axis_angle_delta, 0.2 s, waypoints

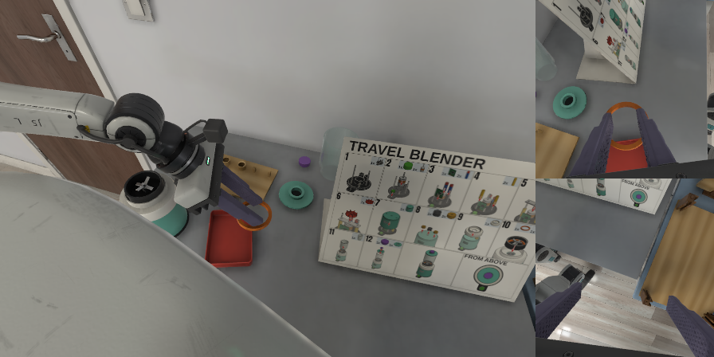R 373 -317 1083, -1 0 -100, 50 -86 0, 128. L 348 235 937, 35 -45 -82, -78 -62 0, 36. Base. Head 36 49. Camera 133 46 1358, 53 39 -75, 59 -81 0

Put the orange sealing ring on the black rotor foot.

right position: 0.0 0.0 0.0; rotation: -0.21 -0.96 -0.16 0.1
left position: -0.1 0.1 0.0; rotation: 0.45 0.80 -0.40 0.1; gripper: 5.0
base: 0.0 0.0 7.1
